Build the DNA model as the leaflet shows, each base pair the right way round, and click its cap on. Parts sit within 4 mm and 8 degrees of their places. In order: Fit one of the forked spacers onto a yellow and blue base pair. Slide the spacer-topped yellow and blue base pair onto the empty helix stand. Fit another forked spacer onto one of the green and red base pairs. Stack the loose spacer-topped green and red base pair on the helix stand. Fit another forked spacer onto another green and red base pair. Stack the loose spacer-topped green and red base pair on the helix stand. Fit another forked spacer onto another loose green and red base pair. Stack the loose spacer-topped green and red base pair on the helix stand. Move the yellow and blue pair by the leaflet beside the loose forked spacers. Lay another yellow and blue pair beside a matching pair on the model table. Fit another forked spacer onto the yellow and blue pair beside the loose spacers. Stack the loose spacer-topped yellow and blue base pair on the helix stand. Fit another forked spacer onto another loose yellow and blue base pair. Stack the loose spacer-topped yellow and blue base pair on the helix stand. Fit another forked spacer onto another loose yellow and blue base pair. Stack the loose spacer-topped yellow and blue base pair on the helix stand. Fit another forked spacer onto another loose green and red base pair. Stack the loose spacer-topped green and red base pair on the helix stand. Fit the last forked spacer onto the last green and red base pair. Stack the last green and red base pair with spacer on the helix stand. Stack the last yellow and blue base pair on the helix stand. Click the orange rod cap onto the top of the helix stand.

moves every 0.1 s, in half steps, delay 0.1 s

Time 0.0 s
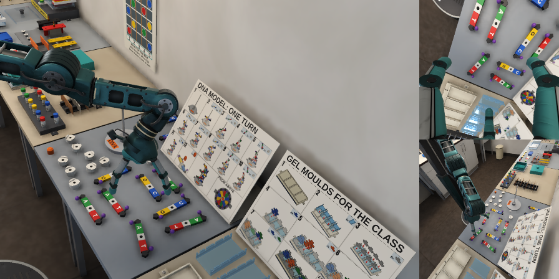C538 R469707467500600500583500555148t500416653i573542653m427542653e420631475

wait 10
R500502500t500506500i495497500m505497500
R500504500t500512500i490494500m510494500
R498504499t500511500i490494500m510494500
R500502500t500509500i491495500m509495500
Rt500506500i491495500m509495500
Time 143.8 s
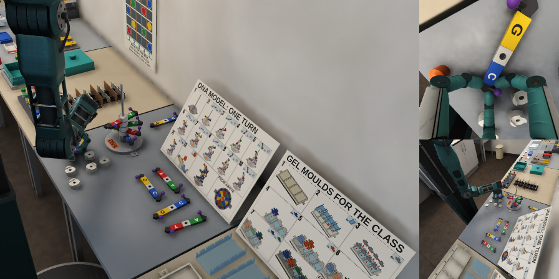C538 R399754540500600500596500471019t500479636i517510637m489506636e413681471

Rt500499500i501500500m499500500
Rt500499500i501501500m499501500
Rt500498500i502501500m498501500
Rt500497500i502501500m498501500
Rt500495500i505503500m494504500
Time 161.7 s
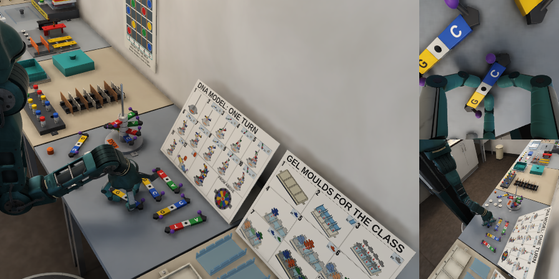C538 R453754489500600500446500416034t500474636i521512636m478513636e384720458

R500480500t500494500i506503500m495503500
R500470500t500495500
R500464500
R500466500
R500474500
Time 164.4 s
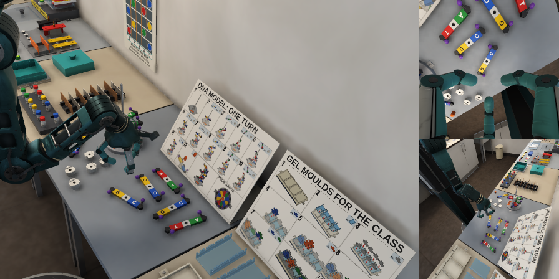C538 R453713489500600500446500416046t500468636i527516636m473515636e389690460

R500460500e500458500
R500460500e500458500
R500458500e500458500
R500456500e500456500
R500460500e497456500
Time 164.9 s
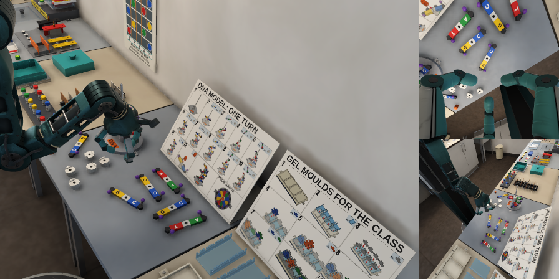C538 R453702489500600500446500416046t500468636i527516636m473515636e389680460

R500468500e493456498
R500480500e493466498
R500490500
hold
hold
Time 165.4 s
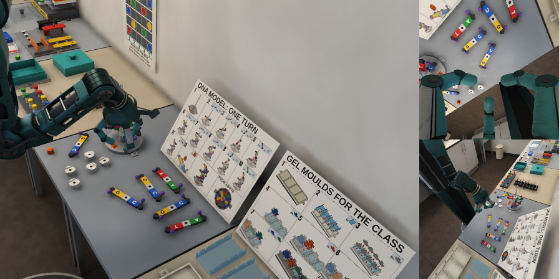C538 R453695489500600500446500416046t500468636i527516636m473515636e388670459

R501504504500494500500
R501510507500484500500
R502524514500468500500
R502534522500454500500
R503544529500442500500
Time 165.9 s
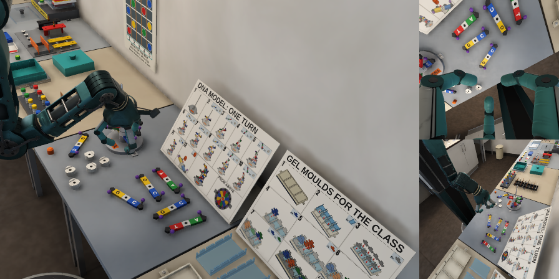C538 R453698491500600500456500410046t500468636i527516636m473515636e389671460

R503548532500436500500
R501552533500434500500
R501552533501434502500
R501552533501432502500
R504552533500432500500
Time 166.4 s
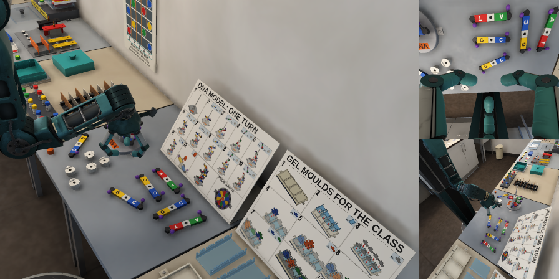C538 R453710499500600499511499401046t500468636i527516636m473515636e395671461

R504554533502434499500
R504556533502434499500
R503556534501432502500
R503556534500432500500
R504552533500434500500
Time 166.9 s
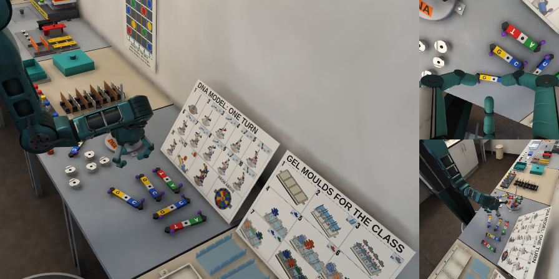C538 R454725507500600500566500425046t500468636i527516636m473515636e406669467

R503548532500432500500
R501542530500432500500
R499538527500432500500
R499534524501434502500
R498528523501434502500
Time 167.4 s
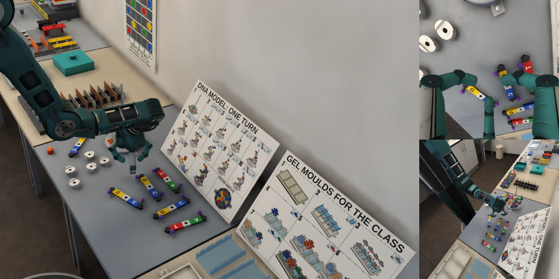C538 R454737515500600499597500476046t500468636i527516636m473515636e417665476

R497522521500432500500
R494518518500432500500
R492516515500434500500
R490514513500434500500
R491510510500432500500
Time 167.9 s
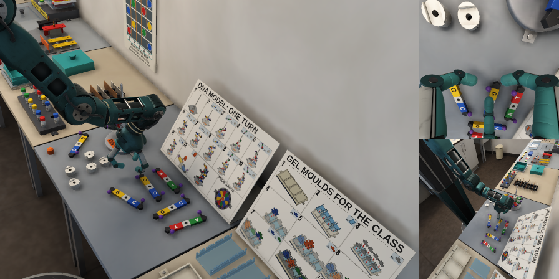C538 R453743520500600500594500535046t500468636i527516636m473515636e423660487

R488506507500432500500
R484504506500434500500
R480504501500434500500
R476504496500432500500
R470502492500432500500
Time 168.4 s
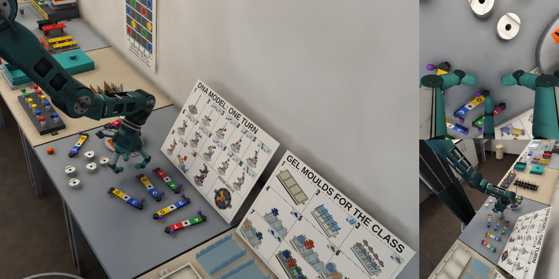C538 R450745522500600500558500582046t500468636i527516636m473515636e420660492

R461500488500434500500
R455500483500434500500
R443500475500434500500
R430500469500432500500
R417498460500432500500
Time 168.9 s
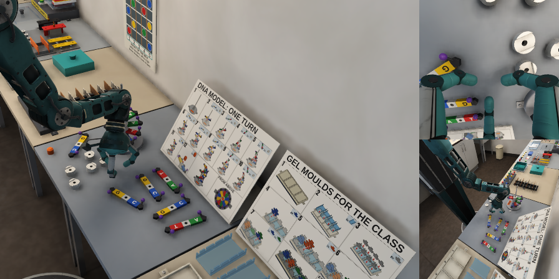C538 R439745518500600500501500600046t500468636i527516636m473515636e406667483

R408496455500434500500
R408494455500438500500
R413492458501444502500
R432492465501456502500
R450496474501468502500
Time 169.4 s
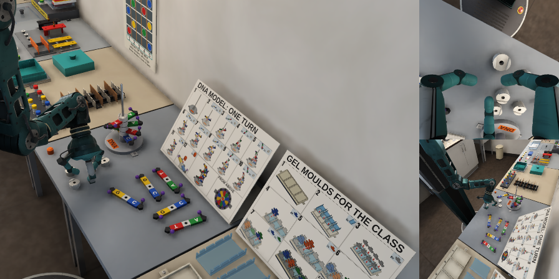C538 R417744507501600500446501584046t500468636i527516636m473515636e392671460

R470506486501480502500
R485512494498490501500
R496512498
R498504501
hold
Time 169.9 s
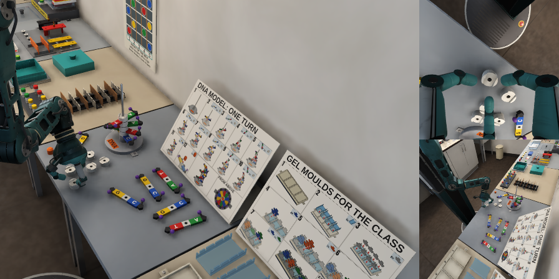C538 R409745503500600500433501574046t500468636i527516636m473515636e391671453

hold
hold
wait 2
R500512500500498500500
R500522500
R500530500500498500500
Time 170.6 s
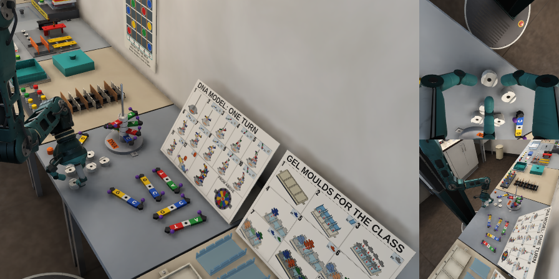C538 R409746503500600500433500574046t500468636i527516636m473515636e391671453

R500530500t500502500i498499500m502499500
R500524500t500504500i496498500m504498500
R500516500
Rt500505500i496498500m504498500
R500504500t500504500i496498500m504498500
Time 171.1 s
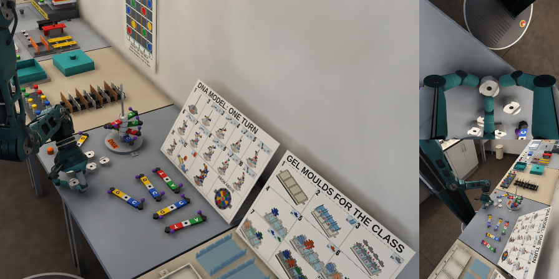C538 R409752503500600500432500573040t500472636i524514636m476514636e391671455

Rt500504500i496498500m504498500
R500500500t500503500i496498500m504498500
Rt500503500i496498500m504498500
Rt500499499i498499499m502499499
Rt500501498i496498497m504498497
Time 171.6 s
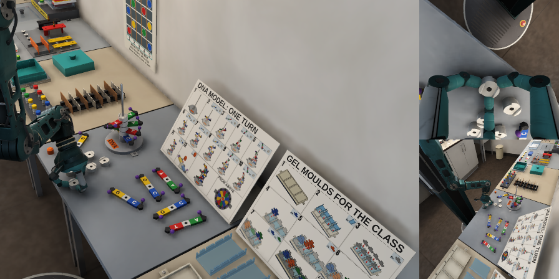C538 R409753503500600500432500573030t500476637i520512637m480511637e391671455

Rt500503497i494496495m506496495
R500498500t500504498
R500488500i495497497
R500478500
R498466501500498500500
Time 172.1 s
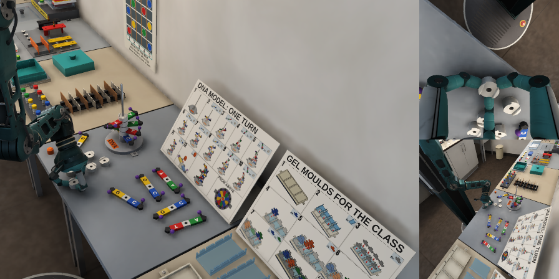C538 R409752503500600500432500573028t500477635i519511635m481511635e391671455

R497460505500494500500
R489470515500488500500
R479486525500480500500
R468496540500466500500
R458500553500456500500
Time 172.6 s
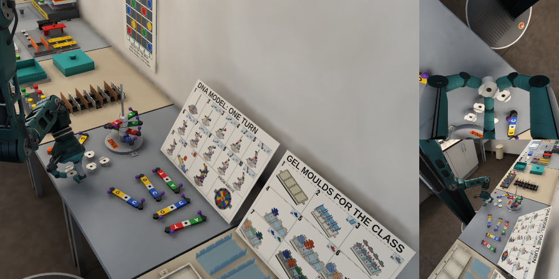C538 R407745506500600500426500567028t500477635i519511635m481511635e392671454

R450502565501446502500
R447502570501442502500
R444502573500438500500
R442502571500438500500
R444502570501440502500
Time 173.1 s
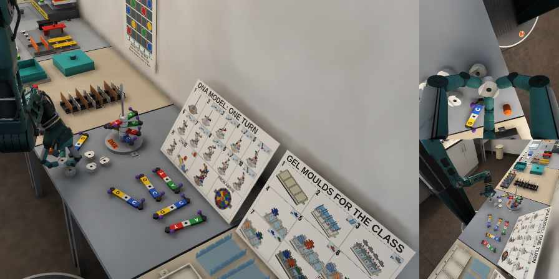C538 R394745522500600500403500526028t500477635i519511635m481511635e391671465

R447502568501442502500
R453502560500450500500
R462500548500460500500
R474500532501472502500
R485500520501482502500
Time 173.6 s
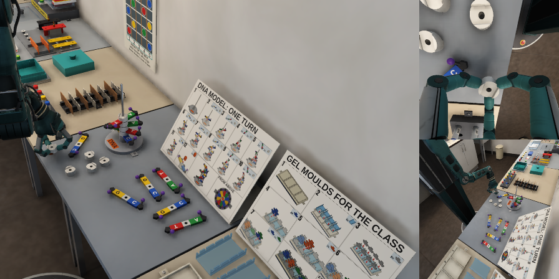C538 R381746538501600499402500479028t500477635i519511635m481511635e386669475

R494500508
hold
hold
hold
Ri495496498m505496498 B504500500
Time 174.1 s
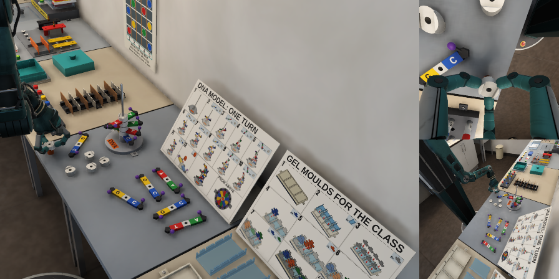C538 R379746541500600500404500471028t500477635i519511635m481511635e385669477

Ri495496498m505496498 B516500500
Ri495496497m505496497 B533500500
Ri495496497m505496497 B546500500
Ri495496497m505496497 B550500500
Ri495496497m505496496 B544500500
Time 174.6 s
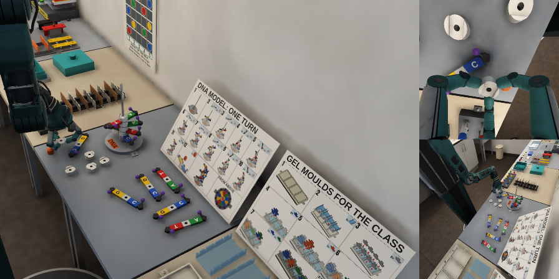C538 R390745548500600500404500471028t500477635i519511636m481511636e395669483

Ri495496497m505496496 B532500500
Ri495496497m505495497
Ri495496497m504496497
Ri495496497m504496497
Ri496496497m505495497
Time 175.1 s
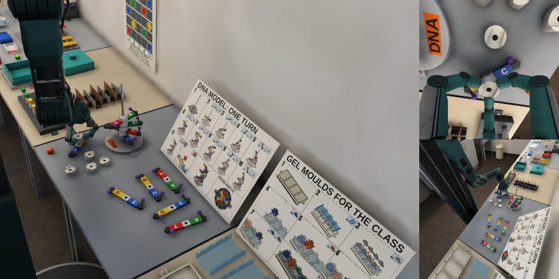C538 R400746555500600500404500471028t500477635i519511636m481511635e406669491

Ri496495497m505495497
Ri496495497m505495497
Ri496495497m505495497
Ri496495497m504495497
Ri496495497m504495497
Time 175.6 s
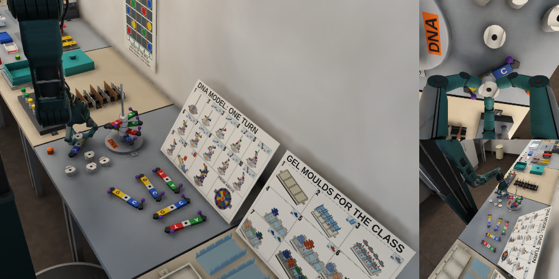C538 R400746555500600500404500471028t500477635i519511636m481511636e406669491

Ri496495497m504495497
Ri496495497m504495497
Ri496495497m504495497
R504500502i496495497m504495497
R504500502i496495497m504495497
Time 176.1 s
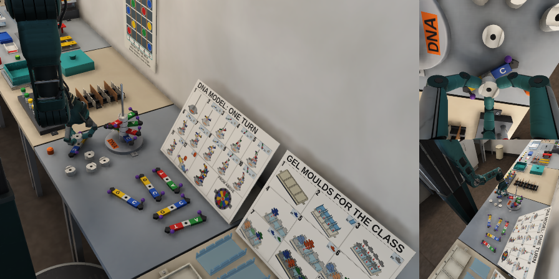C538 R400746555500600500404500471028t500477635i519511636m481511636e406669491

Ri496495497m504495497
Ri496495497m504495497
Ri496495497m504495497
Ri496495497m504495497
Ri496495497m504495497
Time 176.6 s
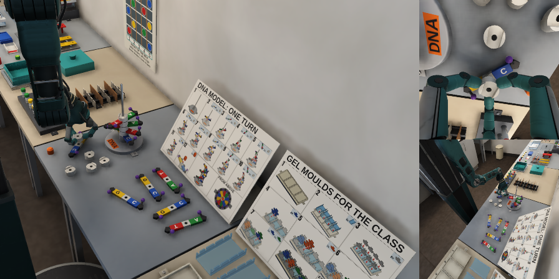C538 R400746555500600500404500471028t500477635i519511636m481511636e406669491

Ri496495497m504495497
Ri496495497m504495497
Ri496495497m504495497
Ri496495498m504495497
Ri496495498m504495497
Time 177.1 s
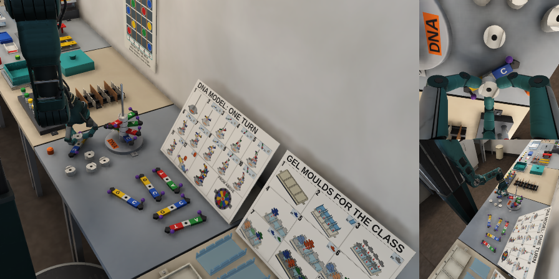C538 R400746555500600500404500471028t500477635i519511636m481511636e406669491

R500504500t500506497i491492494m509492494
R499510498501502502500t500511494i486489489m514489489
R497516500i485489488m515489488
R499520498i485489489m514489489
R500518500502500499500i485489489m514489489
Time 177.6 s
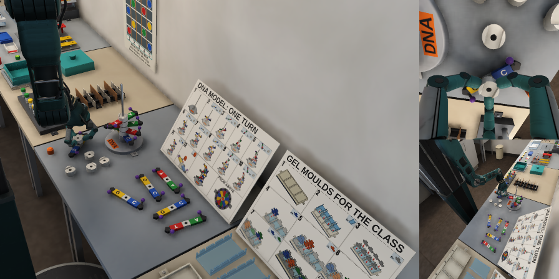C538 R400748555499600500404499472028t500477635i519511636m482511635e406669491

R500514500i485489488m514489488
R500510503i485489488m514489488
R500508500i485489488m514489488
R502506499t500506497i492494495m508494495
Rt500501500i499500500m501500500
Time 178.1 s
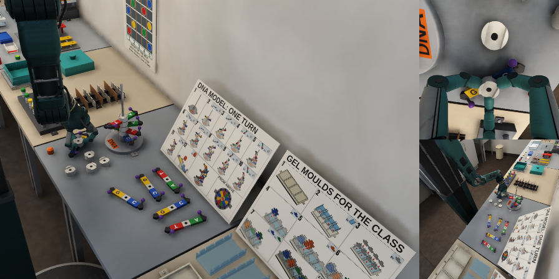C538 R400751555500600501404500472028t500477635i519511636m482511635e405669492

Rt500499500i501500500m499500500
R500500500t500498500i501501500m499501500
Rt500497500i502501500m498501500
Rt500497500i502501500
Rt500494500i507504500m493504500
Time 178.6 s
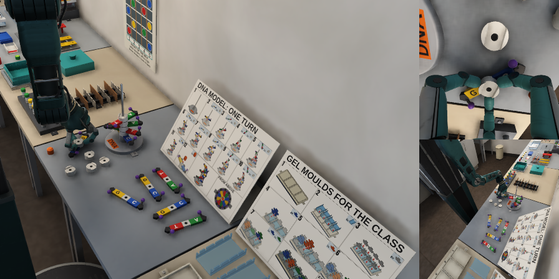C538 R400752555500600501404500472033t500474636i521512636m479512636e405669492

hold
hold
Ri502501500
Rt500500501
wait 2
R500488500
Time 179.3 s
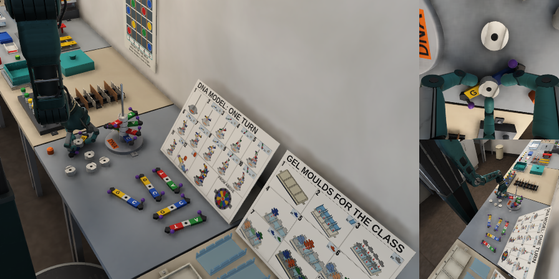C538 R400752555500600501404500472046t500469637i527516636m473516636e405669492

R499476498t500504500i498499501m502499501
R499470496500496500500i496498501m504498501
R498472488500492500500t500501500i499500500m501500500
R500482474500482500500t500503499i497498498m503498498
R498492460497470500500t500501500i498499500m502499500
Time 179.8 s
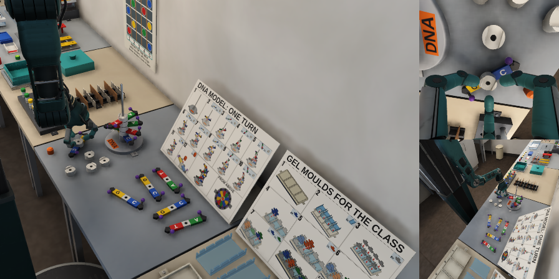C538 R400746554500600501405500469040t500472637i525514637m475514637e406669489

R495498450497460500500t500501499i497498499m503498499
R495500447500458500500t500502498i495497498m505497498
R496504454500466500500t500499500i500500501m500500501
R497508468500476500500t500499501i501501501
R497518484500488500500
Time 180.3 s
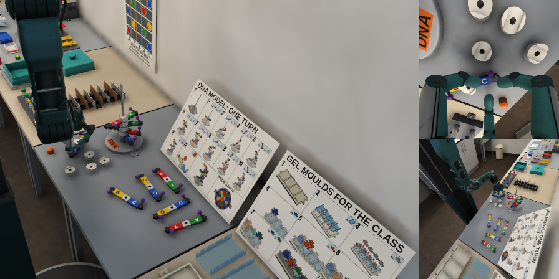C538 R399745542500600500419500442033t500474635i521512635m479512635e412671474

R499526493500494500500m499501500
R500530500
R500528500t500503500i498499500m503498500
R500522500t500506500i496498500m504498500
R500516500m504498500
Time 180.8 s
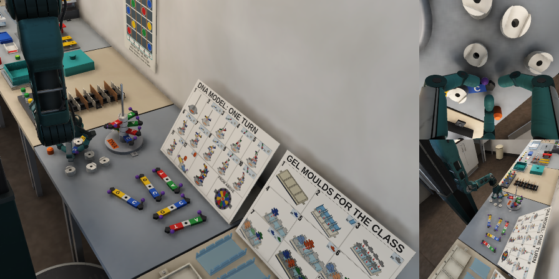C538 R399752540500600500423500437036t500474636i523513636m478513636e413671474

R500510500t500504500i496498500m505497500
R500504500t500503500i496498500m499500500
Rt500498500i496498500
Ri496498500
Ri496498500
